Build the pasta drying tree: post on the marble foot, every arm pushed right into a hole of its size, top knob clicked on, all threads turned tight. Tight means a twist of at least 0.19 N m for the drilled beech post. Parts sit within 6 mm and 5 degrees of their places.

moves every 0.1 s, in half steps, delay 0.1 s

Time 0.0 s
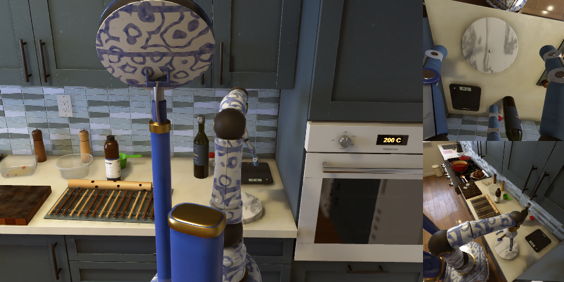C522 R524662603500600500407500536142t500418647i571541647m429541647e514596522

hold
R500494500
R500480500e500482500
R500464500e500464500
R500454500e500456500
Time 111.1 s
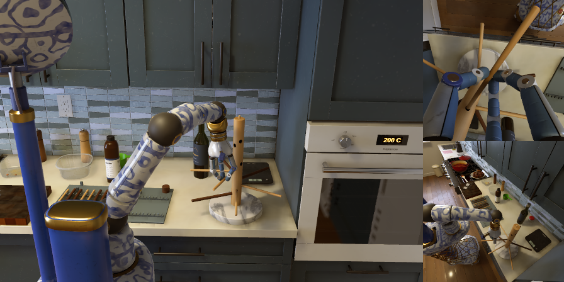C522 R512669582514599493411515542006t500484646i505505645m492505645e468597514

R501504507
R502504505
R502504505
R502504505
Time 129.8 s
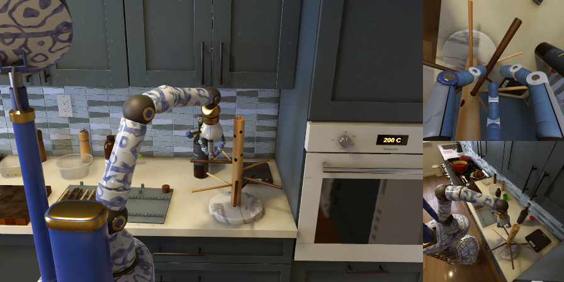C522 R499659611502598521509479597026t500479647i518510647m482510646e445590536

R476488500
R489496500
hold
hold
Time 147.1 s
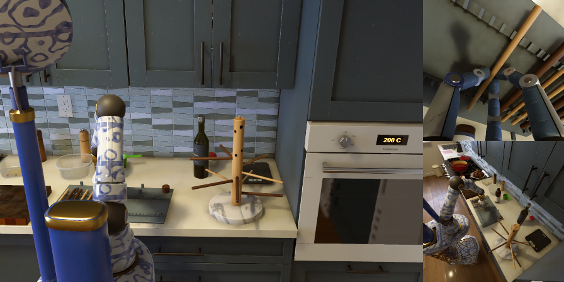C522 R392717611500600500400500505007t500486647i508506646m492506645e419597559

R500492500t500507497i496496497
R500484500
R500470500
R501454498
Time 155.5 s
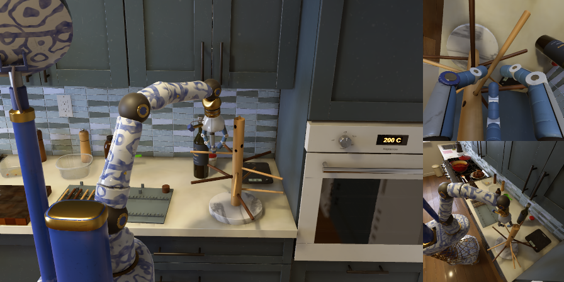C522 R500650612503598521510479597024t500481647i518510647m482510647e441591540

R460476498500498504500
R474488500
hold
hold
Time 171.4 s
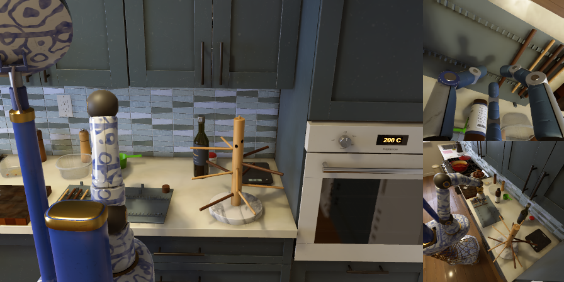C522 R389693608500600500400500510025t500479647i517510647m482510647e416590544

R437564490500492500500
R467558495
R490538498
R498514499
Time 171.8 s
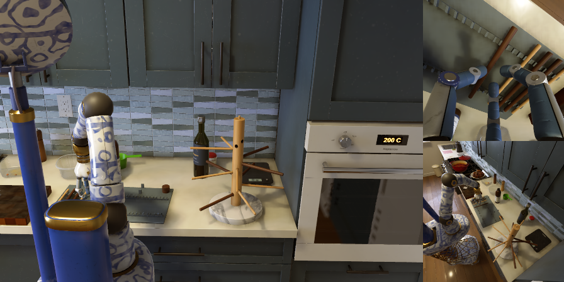C522 R377707606501600500400501504025t500479647i517510647m482510647e411594551

hold
hold
hold
R502520520
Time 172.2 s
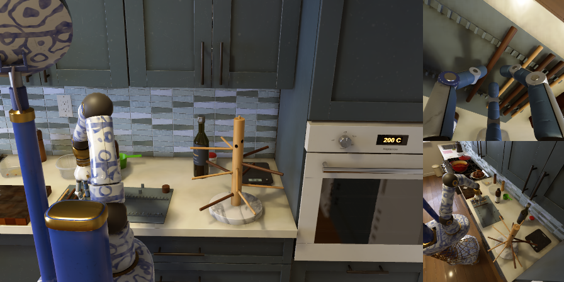C522 R377707606500600500400500505025t500479647i517510647m482510647e411594551

R506538537
R505540535
R503530519
R499518506
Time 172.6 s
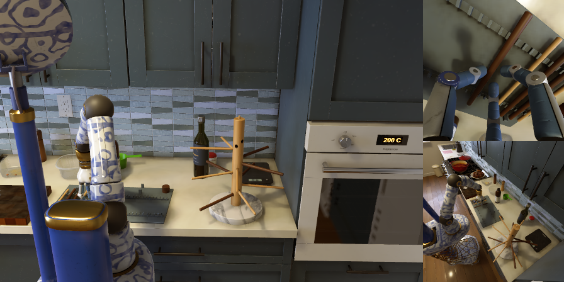C522 R377714612500600500400500505025t500479647i517510647m482510647e410599559

R499508502t500504500i497498500m502498500
R500502500t500506500i495497500m504497500
Rt500506500
Ri495497499m504498500
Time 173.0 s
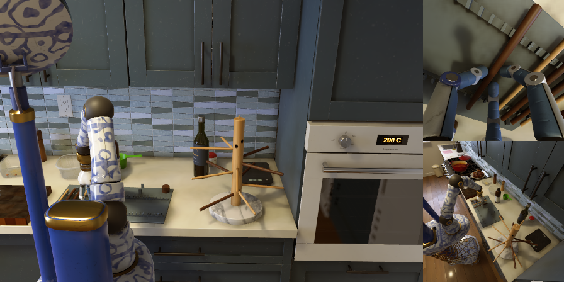C522 R377716612500600500400500505019t500483647i515509647m485509647e409599559

Rt500501499i494496499m500500499
Rt500504498i498498499m501499499
Rt500508496i496496497m505496497
Rt500510496i495495496m507495497
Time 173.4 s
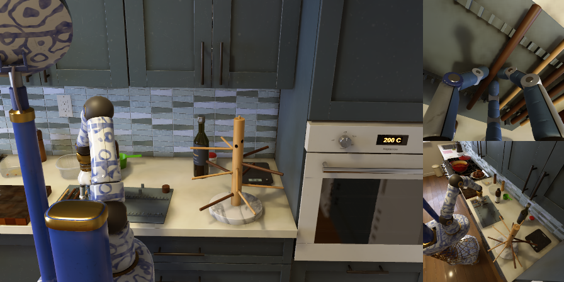C522 R377716612500600500400500505015t500484647i511508647m486509646e409599559

Rt500508497i494495496
R500494500t500508497
R500484500
R501470498
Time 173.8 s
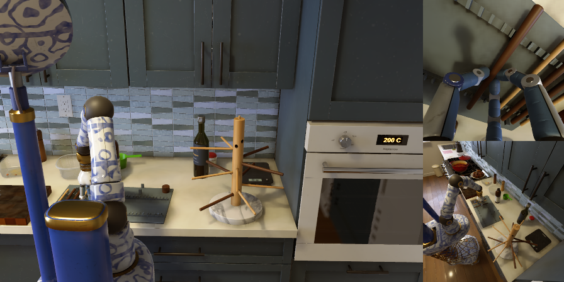C522 R377715612500600500400500505011t500485647i509508645m490508645e410598558

R503454499
R512432497500502500500
R528414490498506499500
R557414479499508497500
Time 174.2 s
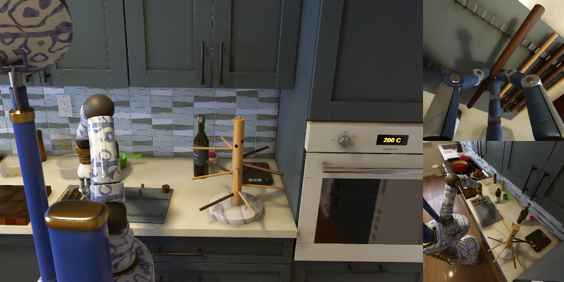C522 R379703611500600500400500506010t500485647i508508645m491508645e413593550

R585424469497508497500
R605434465497510497500
R613442462498510495500
R615444461498512495500
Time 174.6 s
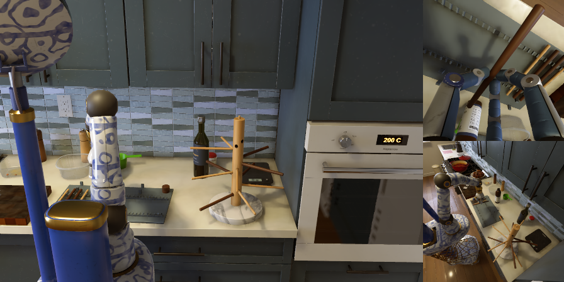C522 R398687605502600500401502512010t500485647i508508645m491508645e420587534

R616444459496512494500
R614444458496512494500
R613444460496514494500
R615446461496514494500
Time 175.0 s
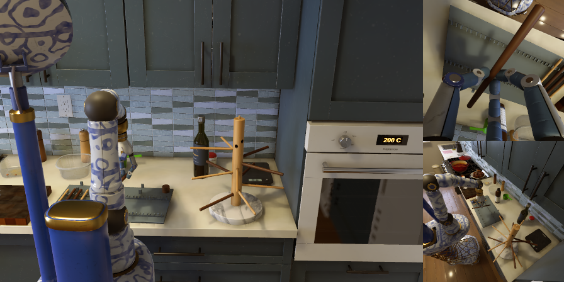C522 R422675597505600499402505521010t500485647i508508645m491508645e423584519

R617448461497514492500
R618450460497514492500
R618450460496514494500
R618452460496512494500
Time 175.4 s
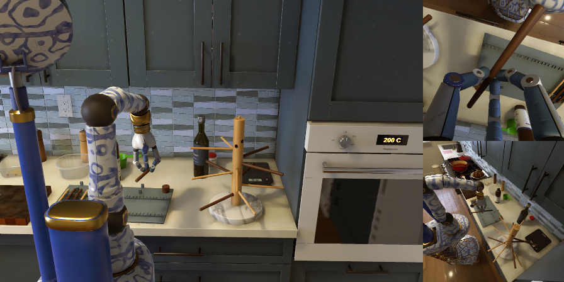C522 R447664589508600497405509531010t500485647i508508645m491508645e423584512

R620456460499512493500
R620458459499512493500
R620458459496512494500
R622460459496510494500
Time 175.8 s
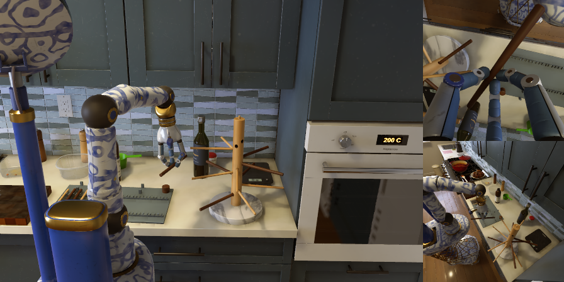C522 R475653579511599495409512539010t500485647i508508645m491508645e425584513

R622464459498508495500
R619468462
R611472470499502497500
R590488493499502497500
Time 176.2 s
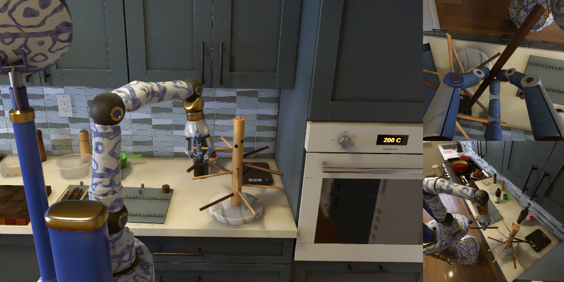C522 R498647572512599494411514543010t500485647i508508645m491508645e431585521

R565502515
R538504519
R516502509
hold
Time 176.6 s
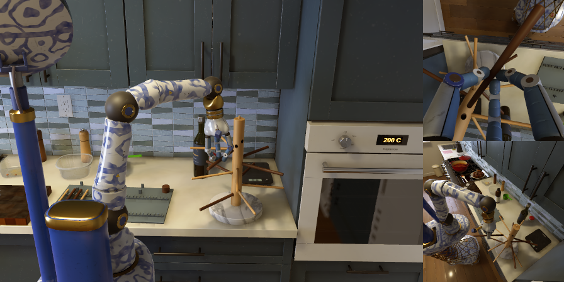C522 R509646574513599493411514543010t500485647i508508645m491508645e436586528

hold
hold
R510500522506496496500
R517500540512494492500
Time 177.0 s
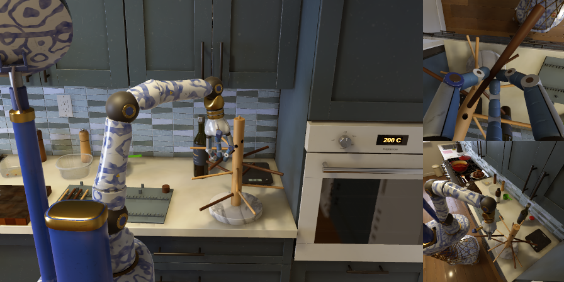C522 R510646575514599495411515542010t500485647i508508645m491508645e436587529

R513502534509496495500
R507502518
R504500511
R503502508
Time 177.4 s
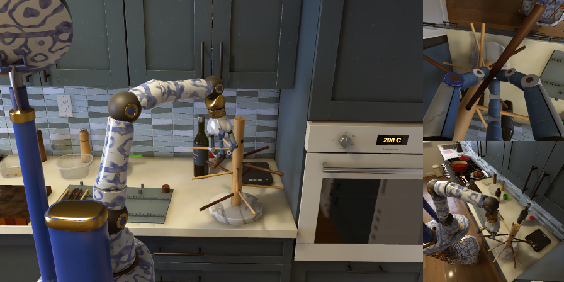C522 R512647581516599499410515541010t500485647i508508645m491508645e437587531

R503504508
R502504505
R502504505
R501504507
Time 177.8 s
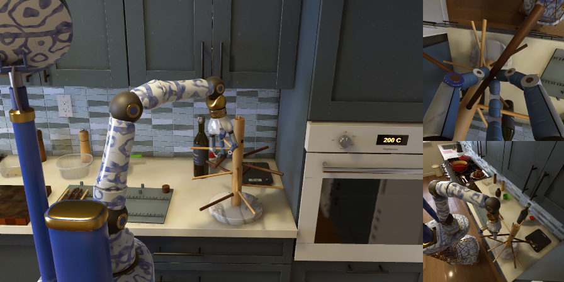C522 R513648582516599499410515541010t500485647i508508645m491508645e438588532

R501502507
R501502507
hold
hold
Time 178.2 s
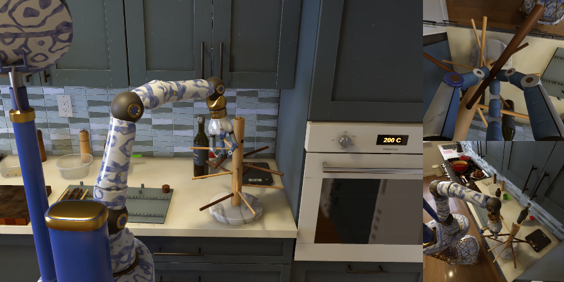C522 R513648584516599499410515541010t500485647i508508645m491508645e439588533

hold
hold
R502500501
Rt500509496i496494497m504495497
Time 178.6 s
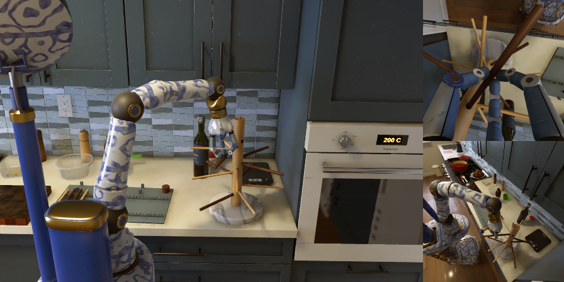C522 R513648584516599499410515541010t500485647i508508645m491508645e439588533

R506498511t500512494i492492495m507493495
R511496524501500498500
R515496535m506494496
R513498534500502500500
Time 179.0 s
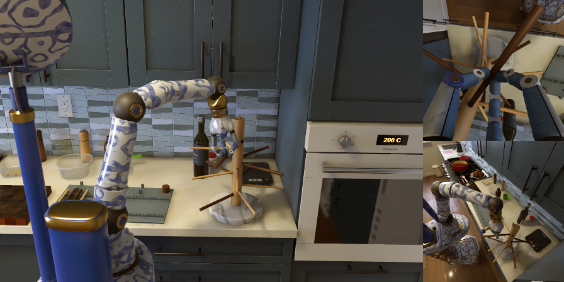C522 R515648587517599500410516542007t500485647i506507644m493507644e441589537

R500500524501512503500
R487500514504524506500
R480498515507534509500
R479500519509540510500
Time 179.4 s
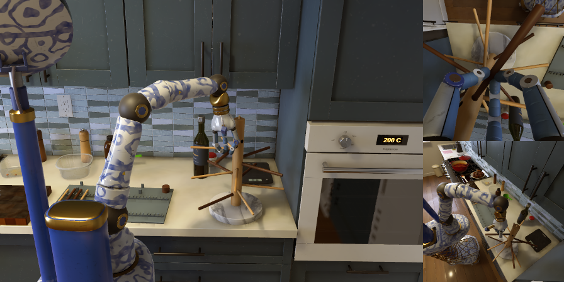C522 R514648592514599499416512552006t500485647i506507644m493507644e443591541

R478500521509544508500
R479498524511544509500
R483498525511544509500
R484500526511544509500
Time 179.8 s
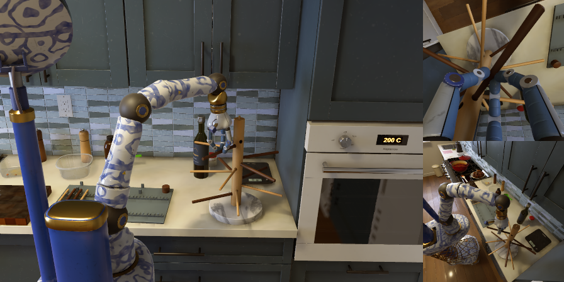C522 R510648597507600503436502577006t500485647i506507644m493507644e443592542

R485500529512542507500
R487500529513542506500
R492498529513544506500
R496498529514544504500
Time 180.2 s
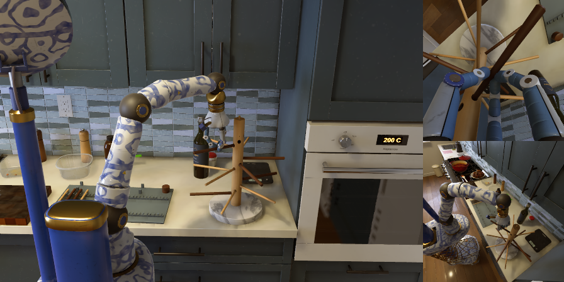C522 R506648603504599509465493593006t500485647i506507644m493507644e442592544

R498500530514542502500
R501500529514542502500
R504500526513538501500
R506500522511530500500
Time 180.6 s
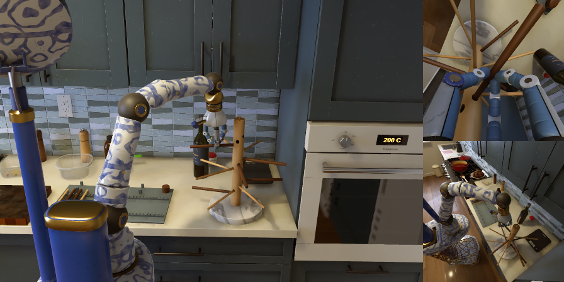C522 R505648610507598518499482598006t500485647i506507644m494507643e441592544

R506500511506518501500t500508496i498495497m501496498
R506500502503506499500t500501498i505500500m495500501
R504500500t500496500i510502502m490503503
Rt500495500i510503503m489503504
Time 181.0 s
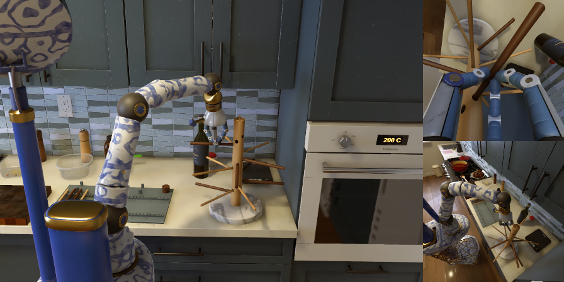C522 R506648612508598520507479598012t500484646i510508644m490508644e440592544

Rt500495500i509503502m490503503
R498498499t500497500i505502501m495502501
R497488497i502501500m499501500
R492476494
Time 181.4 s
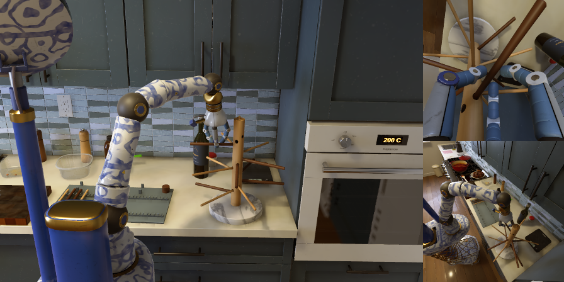C522 R506647611509598520507479598026t500479647i518510647m482510647e440592544

R476466494500498509500
R462462497501496513500
R459468500500498511500
R459478500
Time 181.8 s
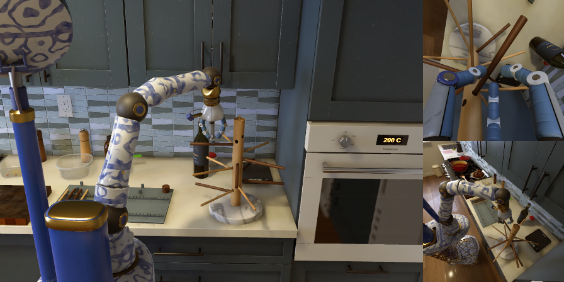C522 R500640611503598521506479598026t500479647i518511647m482511647e439591542

R474488500
R490496498
hold
R500500500
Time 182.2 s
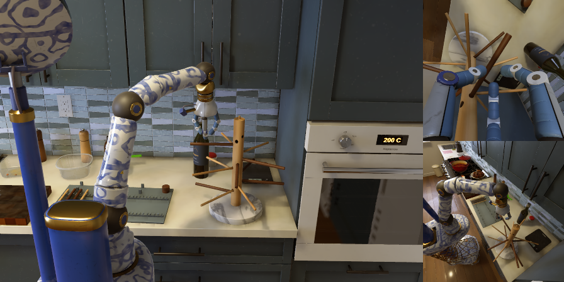C522 R496638611502598520507480598026t500479647i518511647m482511647e438590540

hold
hold
R465510506500492500500
R425522511501484498500
R393528515499476497500
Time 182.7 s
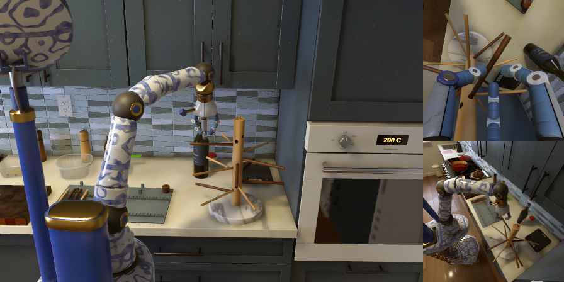C522 R491640612501598520503480598026t500479647i518511647m482511647e434588537

R382532516497468497500
R376536518494462498500
R374540515494458498500
R375542511495456496500
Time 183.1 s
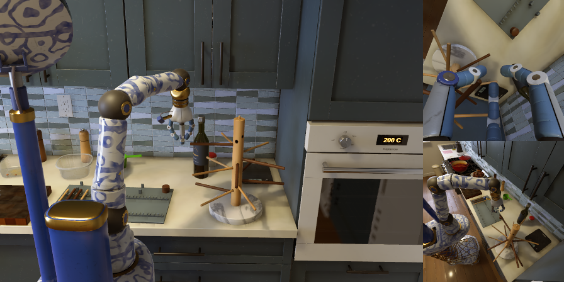C522 R465647615499598518478482596026t500479647i518511647m482511647e428586530

R376544509493452495500
R378546506493450497500
R378550504493450497500
R378550499494448498500
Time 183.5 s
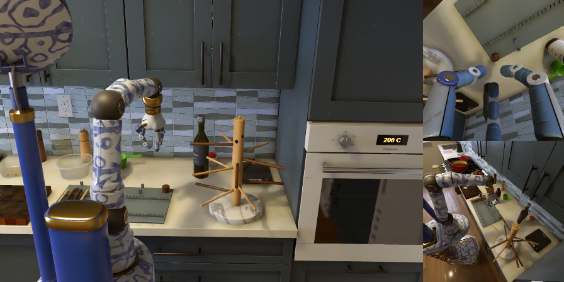C522 R438657616497599513446488583026t500479647i518511647m482511647e424585528

R378552495495448496500
R381556494495448496500
R381558492493450495500
R383560488494452498500
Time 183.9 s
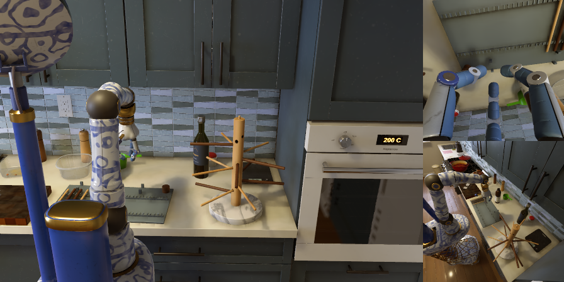C522 R412669615497600507418494556026t500479647i518511647m482511647e420586532

R384562487494452498500
R385562485494456498500
R384562487496460498500
R385562485496464498500
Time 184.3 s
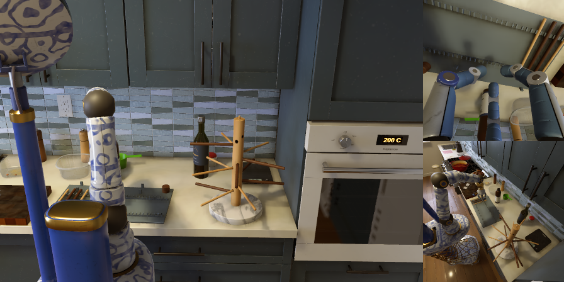C522 R387683611499600502403498526026t500479647i518511647m482511647e414589540

R386562485496468498500
R390564487498478499500
R401564487500488500500
R432566490
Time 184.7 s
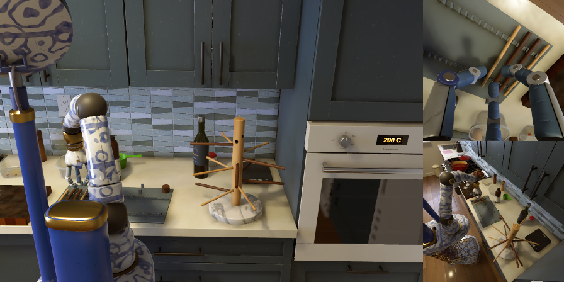C522 R363696608501600499400501506026t500479647i518511647m482511647e403595551

R463562495e466522522
R487540499
R497514501
hold
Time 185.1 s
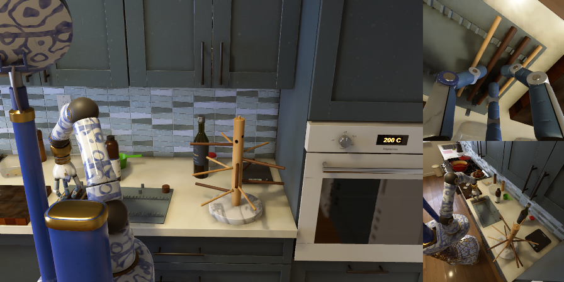C522 R355707607501600500400501505026t500479647i518511647m482511647e398599554

hold
hold
R501520518
R503540534
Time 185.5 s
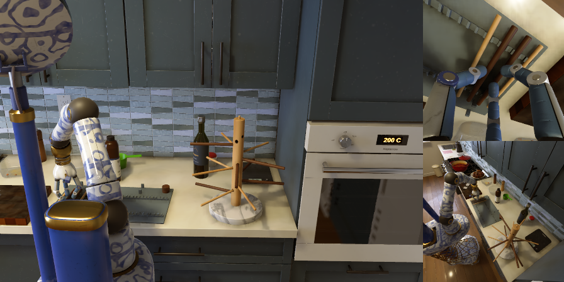C522 R355707607500600500400500505026t500479647i518511647m482511647e398600555

R504542532
R501528518
R501516507
R501508503t500503500i498499500m503498500
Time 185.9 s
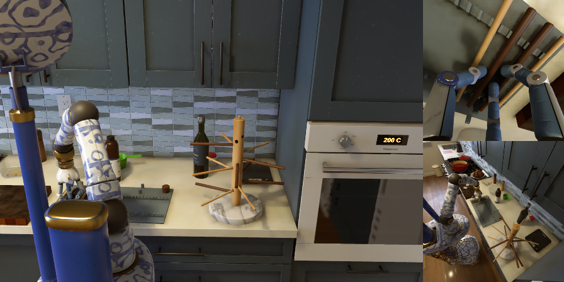C522 R356715613500600499400500505026t500479647i518511647m482511647e396604561

Rt500505500i496497500m505497500
R500500500t500505500
Rt500505500i496497500m505497500
R500500500t500500499i495497500m505497500
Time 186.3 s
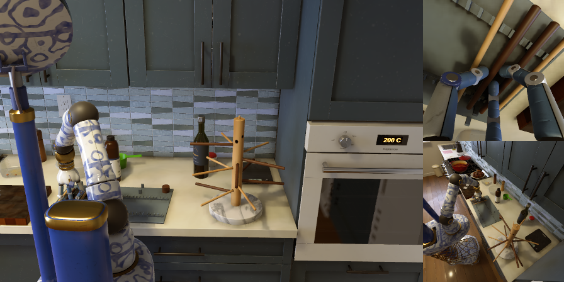C522 R356716613500600500400500505017t500483647i515508647m487508647e396604561

Rm505496500
Rt500500499i495497499m506496499
Ri495496499m506495499
Rt500500501i495496499m506495498
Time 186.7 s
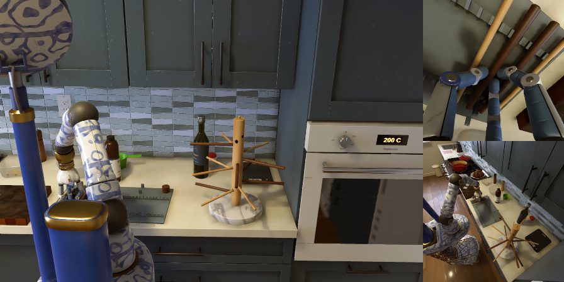C522 R356716613500600500400500505012t500482647i510507647m491507648e396604561

Ri495496500m505495499
Ri495496500
Rt500503499i498498499m503497498
Rt500507497i495496495m507494495
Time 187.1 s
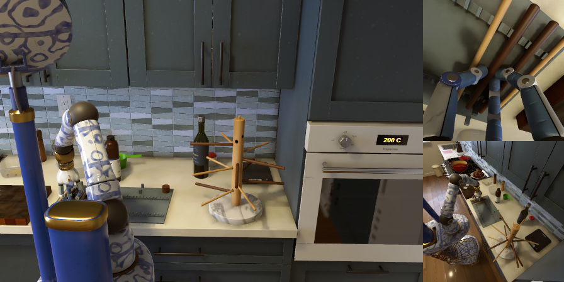C522 R355716613500600500400500505009t500481648i508506648m493506649e396604561

Rt500508497i493494494m509493494
hold
R503494499t500507497i493494496
R503484499
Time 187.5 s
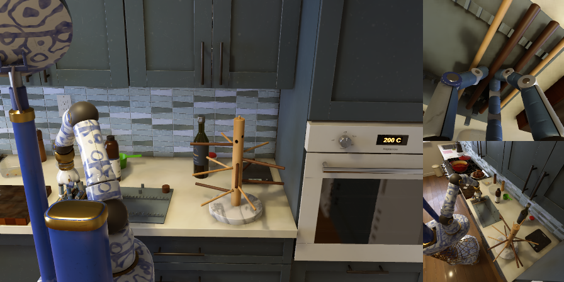C522 R356716613500600500400500505007t500483647i507506647m495506647e396604561

R502470501
R503454499
R511434496
R526416491501504498500
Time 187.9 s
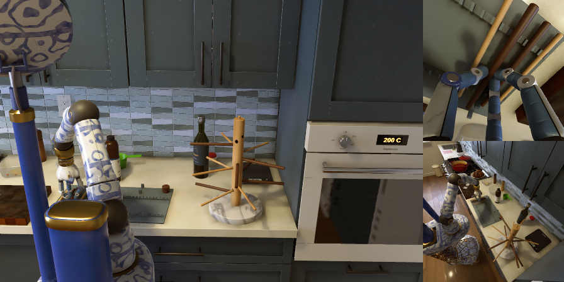C522 R356708613500600500400500505007t500482647i507505647m495505647e399600557

R556418483499506497500
R583426475497506497500
R600436470497508497500
R608444466497510497500
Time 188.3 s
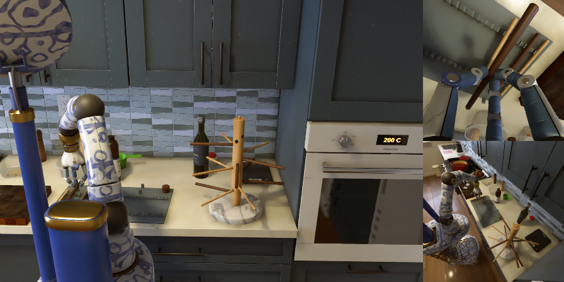C522 R369691609501600500400501509007t500482647i507505647m495505647e409591544

R611448465497510497500
R613448466498510495500
R613446466498510495500
R613446466496512494500
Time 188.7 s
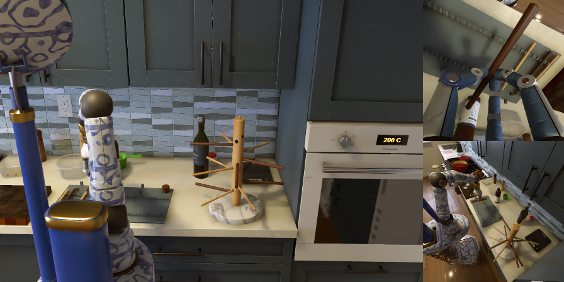C522 R393680602503600500401503516007t500482647i507505647m495505647e418586529

R613448466496512494500
R615448467496512494500
R615450465496512494500
R614450464496512494500
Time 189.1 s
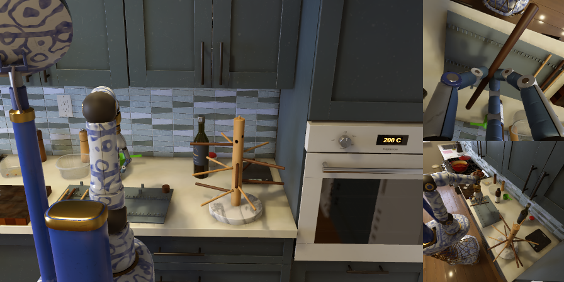C522 R417668595506600498403506524007t500482647i507505647m495505647e423584516

R613452466499512493500
R615454467499512493500
R617456466498512495500
R618460464496510494500
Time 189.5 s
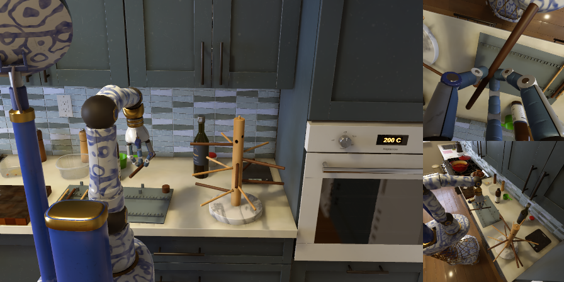C522 R441658588509600497406509532007t500482647i507505647m495505647e425584509

R618462464496510494500
R618462464498510495500
R620464465498510495500
R620466465498508495500
